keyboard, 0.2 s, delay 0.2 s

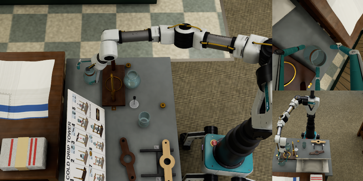R -210 1540 855, -42 90 11, -21 -21 96, 102, tips 0 -58 200, 49 29 200, -49 29 200. Camera 1614, 3 90 44, 100 -3 0

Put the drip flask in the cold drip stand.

> a2 r6
